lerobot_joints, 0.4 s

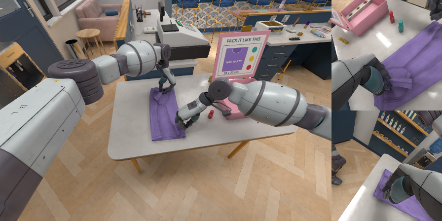R joints 76 58 -66 118 92 -60 -42, 546 -138 74, 0 1 -100, -2 100 1, 0, tips 20 51 153, 30 66 154, 6 65 154. L joints 104 6 -93 48 94 -76 -53, 849 -40 54, 0 46 -89, 8 89 46, 0, tips 23 -50 151, 30 -70 154, 6 -69 153. Torso joints 467. Base. Head -5 50. Camera 200 -7 622, 64 -6 -77, -9 -100 0
{"right_j1.pos": 75.8, "right_j2.pos": 58.2, "right_j3.pos": -66.4, "right_j4.pos": 117.9, "right_j5.pos": 92.3, "right_j6.pos": -60.5, "right_j7.pos": -42.3, "right_grip.pos": 0, "right_thumb_x.pos": 20.4, "right_thumb_y.pos": 51.5, "right_thumb_z.pos": 152.6, "right_index_x.pos": 30.1, "right_index_y.pos": 66.1, "right_index_z.pos": 154.4, "right_middle_x.pos": 5.7, "right_middle_y.pos": 65.5, "right_middle_z.pos": 154.1, "left_j1.pos": 104.1, "left_j2.pos": 6.2, "left_j3.pos": -93.0, "left_j4.pos": 48.2, "left_j5.pos": 94.3, "left_j6.pos": -75.8, "left_j7.pos": -53.0, "left_grip.pos": 0, "left_thumb_x.pos": 22.6, "left_thumb_y.pos": -49.8, "left_thumb_z.pos": 151.3, "left_index_x.pos": 30.3, "left_index_y.pos": -69.8, "left_index_z.pos": 153.8, "left_middle_x.pos": 5.9, "left_middle_y.pos": -68.5, "left_middle_z.pos": 152.9, "t1.pos": 467.0, "forward.pos": 0.0, "left.pos": 0.0, "turn_left.pos": 0.0, "pan.pos": -5.0, "tilt.pos": 50.1}

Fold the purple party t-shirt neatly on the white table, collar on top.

{"right_j1.pos": 76.0, "right_j2.pos": 58.0, "right_j3.pos": -66.5, "right_j4.pos": 117.9, "right_j5.pos": 91.8, "right_j6.pos": -60.9, "right_j7.pos": -41.9, "right_grip.pos": 0, "right_thumb_x.pos": 21.4, "right_thumb_y.pos": 53.0, "right_thumb_z.pos": 152.3, "right_index_x.pos": 29.7, "right_index_y.pos": 64.7, "right_index_z.pos": 154.2, "right_middle_x.pos": 5.7, "right_middle_y.pos": 65.6, "right_middle_z.pos": 154.1, "left_j1.pos": 104.1, "left_j2.pos": 5.2, "left_j3.pos": -93.4, "left_j4.pos": 47.1, "left_j5.pos": 93.7, "left_j6.pos": -76.1, "left_j7.pos": -53.2, "left_grip.pos": 0, "left_thumb_x.pos": 22.6, "left_thumb_y.pos": -55.6, "left_thumb_z.pos": 149.4, "left_index_x.pos": 30.0, "left_index_y.pos": -64.0, "left_index_z.pos": 151.8, "left_middle_x.pos": 5.9, "left_middle_y.pos": -68.0, "left_middle_z.pos": 153.4, "t1.pos": 467.0, "forward.pos": 0.0, "left.pos": -0.1, "turn_left.pos": 0.0, "pan.pos": -4.9, "tilt.pos": 50.1}
